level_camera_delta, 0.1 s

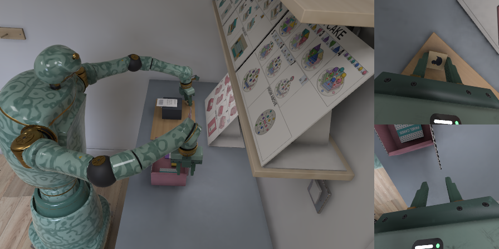R 40 801 716, 1 100 6, 100 -1 -1, 40. L 65 972 1435, 15 99 8, 47 0 -88, 37. Base. Camera 993, 4 62 78, 100 -6 0

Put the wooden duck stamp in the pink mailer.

R500500500 L498487499500500500492
